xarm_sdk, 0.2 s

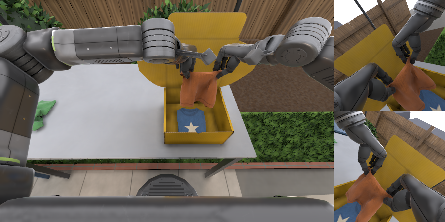R 456 -183 317, 14 18 -97, 86 46 21, 3, tips 16 36 125, 21 55 127, 3 53 127, -13 47 122, -28 49 109. L 456 -78 318, 15 -17 -97, -87 45 -22, 2, tips 17 -35 125, 22 -53 126, 6 -51 128, -13 -47 122, -28 -49 109. Base. Head 0 54. Camera 73 -2 630, 57 0 -82, 0 -100 0
right.set_servo_cartesian([455.9, -182.9, 317.2, 167.6, -5.2, 119.0])
right.set_gripper_position(23)
right.move_thumb(16.1, 36.3, 124.8)
right.move_index(20.9, 55.0, 126.9)
right.move_middle(3.4, 52.7, 126.8)
right.move_ring(-12.6, 47.2, 121.9)
right.move_little(-27.7, 48.8, 109.0)
left.set_servo_cartesian([455.8, -77.9, 318.1, -167.5, -4.8, -118.5])
left.set_gripper_position(21)
left.move_thumb(16.6, -34.8, 124.9)
left.move_index(21.6, -53.1, 126.5)
left.move_middle(6.3, -51.3, 127.5)
left.move_ring(-12.6, -47.4, 121.5)
left.move_little(-27.9, -49.2, 109.1)
base.move(0.0, 0.0, 0.0)
head.move(0.1, 54.4)

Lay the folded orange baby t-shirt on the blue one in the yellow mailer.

right.set_servo_cartesian([463.3, -184.3, 303.2, 163.7, -2.0, 119.3])
right.set_gripper_position(0)
right.move_thumb(19.6, 69.8, 107.8)
right.move_index(19.2, 31.4, 116.4)
right.move_middle(4.8, 40.0, 120.2)
right.move_ring(-12.6, 47.0, 121.8)
right.move_little(-27.5, 49.1, 108.7)
left.set_servo_cartesian([464.1, -78.8, 303.2, -164.1, -1.7, -118.7])
left.set_gripper_position(0)
left.move_thumb(19.1, -69.6, 108.9)
left.move_index(18.4, -31.0, 116.1)
left.move_middle(4.9, -37.2, 119.9)
left.move_ring(-12.6, -47.2, 121.5)
base.move(0.0, -0.1, 0.0)
head.move(0.1, 54.3)
